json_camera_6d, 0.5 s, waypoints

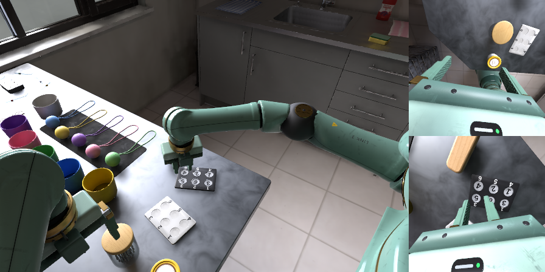R -68 100 812, -4 63 78, 96 -20 21, 33. L -207 207 442, 2 73 68, 68 -51 53, 110. Camera 689, -1 -73 -68
{"right": {"position": [-0.068, 0.100, 0.812], "rotation": [-0.287, -0.752, 0.594, 0.957, -0.199, 0.210], "gripper": 0.033}, "left": {"position": [-0.207, 0.207, 0.442], "rotation": [-0.734, -0.453, 0.506, 0.679, -0.507, 0.531], "gripper": 0.110}}

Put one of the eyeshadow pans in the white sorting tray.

{"right": {"position": [-0.072, 0.135, 0.843], "rotation": [-0.336, -0.709, 0.620, 0.942, -0.231, 0.245], "gripper": 0.033}, "left": {"position": [-0.207, 0.207, 0.442], "rotation": [-0.734, -0.451, 0.507, 0.679, -0.510, 0.529], "gripper": 0.110}}
